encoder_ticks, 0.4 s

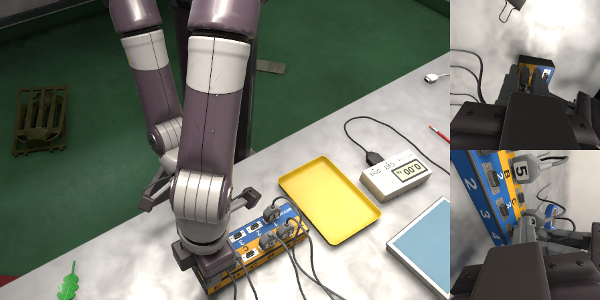R joints -44 87 27 35 -14 -29 -81, 514 284 853, 53 68 -50, 31 39 86, 0. L joints 10 71 20 49 1 39 -49, 568 275 868, 1 -1 -100, -63 -78 0, 25. Torso joints 840. Camera 800 400 1486, -60 -24 -76, -36 93 -1
1549,3033,2351,2450,1887,1718,1124,0,2158,2855,2278,2601,2057,2497,1491,25,840

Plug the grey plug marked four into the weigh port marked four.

1548,3039,2347,2445,1887,1720,1124,0,2161,2851,2283,2606,2057,2492,1489,25,840
